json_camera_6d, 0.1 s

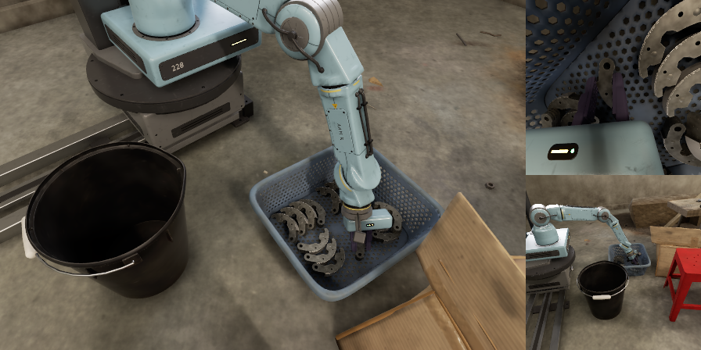R 230 174 788, 10 92 38, -99 10 3, 22. Camera 743, 0 -64 -77
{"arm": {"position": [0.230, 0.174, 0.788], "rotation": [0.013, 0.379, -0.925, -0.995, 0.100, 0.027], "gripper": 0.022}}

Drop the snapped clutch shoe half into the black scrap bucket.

{"arm": {"position": [0.230, 0.160, 0.771], "rotation": [0.013, 0.378, -0.926, -0.995, 0.101, 0.027], "gripper": 0.000}}
